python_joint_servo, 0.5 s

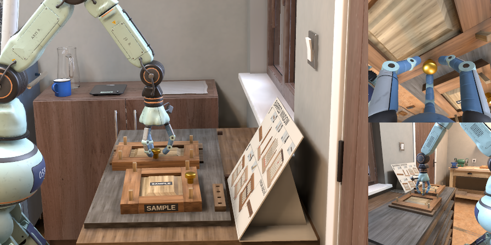R joints 2 26 112 1 33 58, 437 -12 77, 0 1 -100, 49 -87 0, 42, tips 0 -29 146, 26 15 147, -25 15 147. Torso joints 265. Base. Camera 540 -1889 672, 0 97 -26, 100 0 -2
arm.servo_j([0.029, 0.455, 1.959, 0.019, 0.578, 1.019])
arm.gripper.move(0.042)
arm.move_thumb(0.000, -0.029, 0.146)
arm.move_index(0.026, 0.015, 0.147)
arm.move_middle(-0.025, 0.015, 0.147)
torso.move(0.265)
base.move(0.000, 0.000, 0.000)

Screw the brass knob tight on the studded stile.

arm.servo_j([0.029, 0.457, 1.954, 0.016, 0.587, -0.092])
arm.gripper.move(0.043)
arm.move_thumb(0.000, -0.030, 0.146)
arm.move_index(0.026, 0.015, 0.146)
